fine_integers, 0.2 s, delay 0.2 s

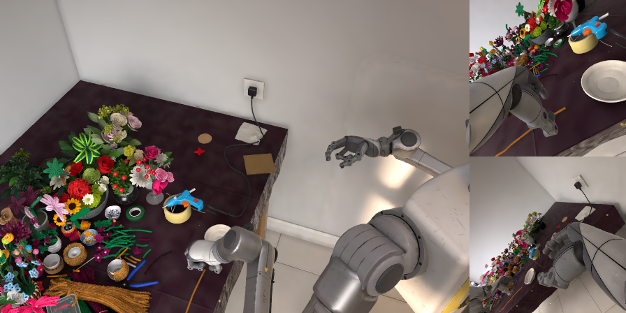R 513 -54 207, -23 96 -17, 97 21 -13, 40, tips 14 23 134, 25 79 136, 6 79 135, -11 44 71. L 422 446 60, 3 4 -100, -71 -70 -5, 18, tips 16 -27 122, 18 -75 124, 7 -47 80, -11 -44 71. Camera -210 648 1176, 64 -30 -71, -42 -91 0
51308,-5425,20732,-12198,-13548,-8646,4011,1398,2258,13398,2530,7927,13562,637,7852,13540,-1095,4350,7137,42201,44581,5976,-28550,11973,-245,1828,1575,-2667,12219,1769,-7534,12364,666,-4697,8011,-1090,-4361,7120

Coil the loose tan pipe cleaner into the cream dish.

51304,-5433,20733,-12202,-13552,-8641,4049,1395,2268,13401,2543,7965,13553,634,7871,13546,-1047,4348,7153,42068,44729,3354,-28814,12474,-32,1834,1542,-2663,12220,1756,-7516,12399,665,-4699,7980,-1067,-4328,7148
